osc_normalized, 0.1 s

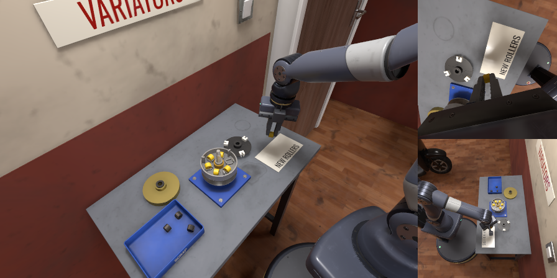R 474 35 119, 5 5 -100, -68 -73 -7, 14. Camera 108 459 631, 63 -32 -71, -51 -86 -6

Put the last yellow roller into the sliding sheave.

[-0.003, 0.168, 0.057, 0.013, -0.034, -0.258, 1.00]
